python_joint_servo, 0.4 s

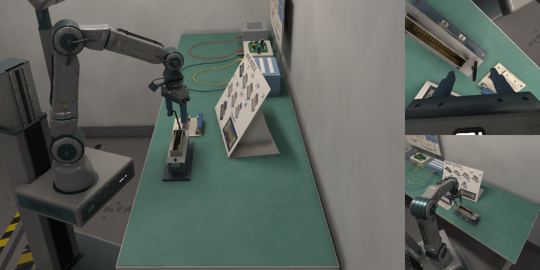R joints -38 5 6 112 0 63 157, 351 276 140, 0 0 -100, -92 40 0, 70. Torso joints 362. Base. Camera 1124 -1031 909, -40 78 -49, 90 43 -5
arm.servo_j([-0.656, 0.089, 0.107, 1.949, -0.007, 1.104, 2.745])
arm.gripper.move(0.070)
torso.move(0.362)
base.move(0.000, 0.000, 0.000)

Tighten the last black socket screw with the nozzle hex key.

arm.servo_j([-0.590, 0.113, 0.162, 1.922, -0.019, 1.111, 1.798])
arm.gripper.move(0.100)
